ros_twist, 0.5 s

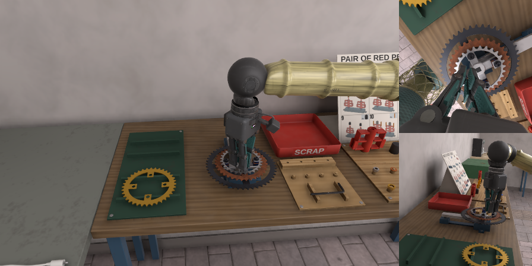R 647 -12 99, 0 0 -100, 56 -83 0, 8. Camera 119 229 558, 81 -20 -55, -25 -97 -2

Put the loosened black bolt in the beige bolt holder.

twist: {linear: {x: 0.018, y: -0.154, z: 0.031}, angular: {x: -0.01, y: 0.01, z: -0.39}}
gripper: {position: 0.000}
